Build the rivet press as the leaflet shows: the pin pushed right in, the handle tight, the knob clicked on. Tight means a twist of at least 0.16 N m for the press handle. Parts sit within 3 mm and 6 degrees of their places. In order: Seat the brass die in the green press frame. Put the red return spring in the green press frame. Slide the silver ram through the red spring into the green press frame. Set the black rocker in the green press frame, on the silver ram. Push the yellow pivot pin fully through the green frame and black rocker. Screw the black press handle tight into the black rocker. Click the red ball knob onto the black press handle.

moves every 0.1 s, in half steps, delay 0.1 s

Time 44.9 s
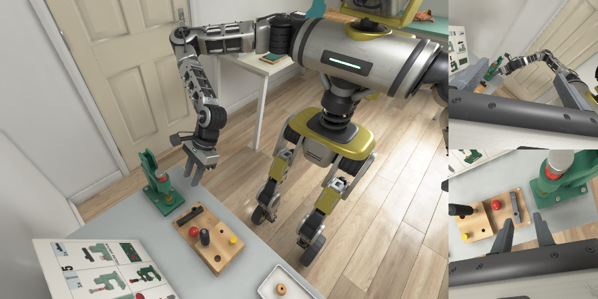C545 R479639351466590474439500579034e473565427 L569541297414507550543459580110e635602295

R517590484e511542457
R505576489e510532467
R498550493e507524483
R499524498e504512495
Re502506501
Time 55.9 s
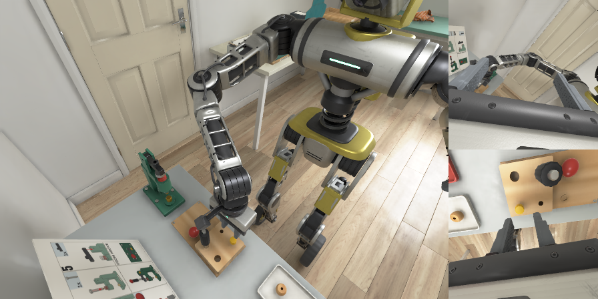C545 R507647318499600500424499565034e490575386 L569541298414507550543459580110e635602295

R505520497
R500504500498500499500
hold
hold
hold
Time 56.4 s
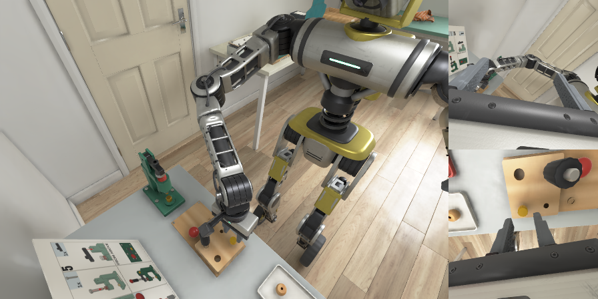C545 R508651317500600500422500563034e492578385 L569541298414507550543459580110e635602295

R499522498
R499544498
R501552498
R501542498
R500524500
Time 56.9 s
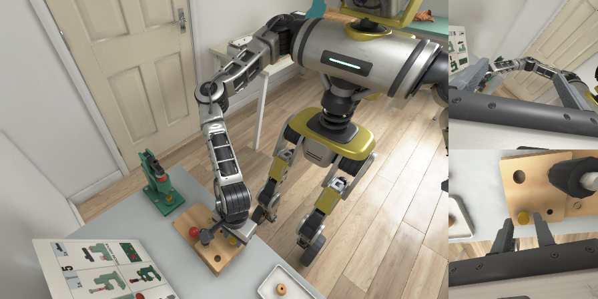C545 R508659316500600500422500563034e494581384 L569541298414507550543459580110e635602295

R500508500
hold
R500500500500500500466
hold
hold
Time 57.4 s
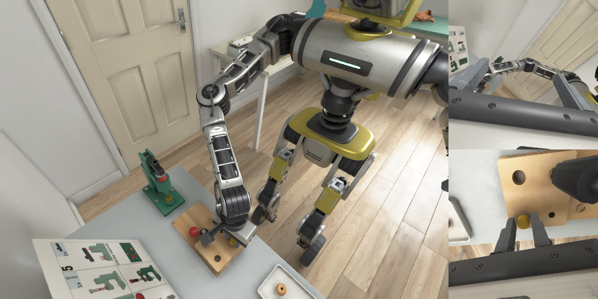C545 R508661316500600500422500563019e495583384 L569541298414507550543459580110e635602295

hold
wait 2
R500476500
R498450501e482468505
R494424507497500503500
R487414517493500508500
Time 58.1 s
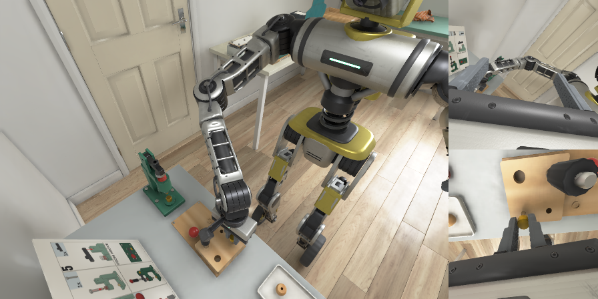C545 R508654317500600499422500563018e493580384 L569541297414507550543459580110e635602295

R474428532485502514500
R462450545477502520500
R457472552474502524500
R457484552474502526500
R457490552474502526500
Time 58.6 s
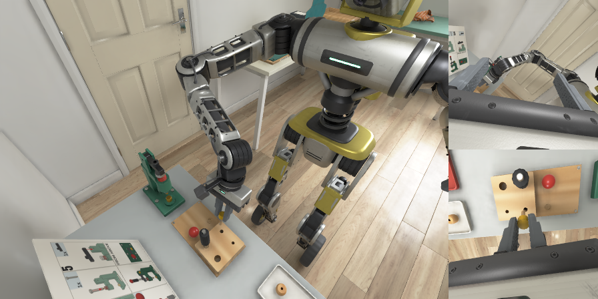C545 R498640328480596479423498564018e479570403 L569541298414507550543459580110e635602295

R457488552474502524500
R459488553474502524500
R459488553474502526500
R458486550474502526500
R457484552474502526500
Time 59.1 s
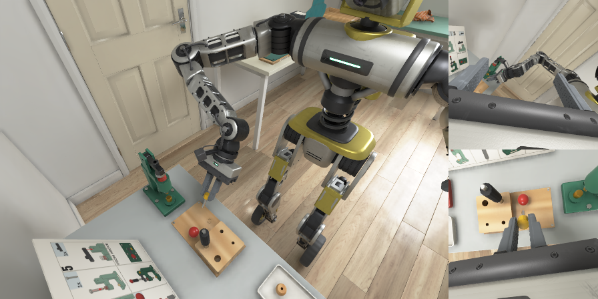C545 R488637341461583459425497566018e474570420 L569541298414507550543459580110e635602295

R457484552474502526500
R459484553472504525500
R459484553472504525500
R459484553474502526500
R459482553474502526500
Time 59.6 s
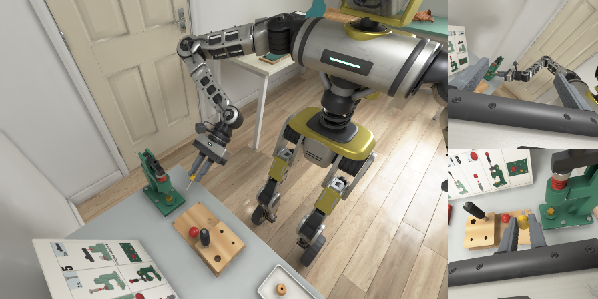C545 R477632355444560443427498569018e475572443 L569541298414507550543459580110e635602295

R459482555474502526500
R459480555474502526500e520492558
R461480555474502526500
R461480555471502527500
R461480555471502527500
